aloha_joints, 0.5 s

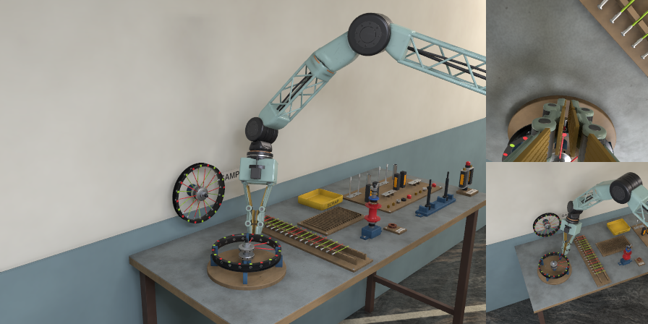R joints 18 65 73 30 52 56, 952 -154 66, 3 40 -91, -100 8 0, 5. Torso joints 260. Base. Camera 802 1320 733, 12 -95 -28, -99 -12 0
[0.308, 1.143, 1.270, 0.524, 0.902, 0.982, 0.03, 0.260, 0.000, 0.000, 0.000]

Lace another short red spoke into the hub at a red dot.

[0.295, 1.138, 1.280, 0.533, 0.897, 0.987, 0.00, 0.260, 0.000, 0.000, 0.000]
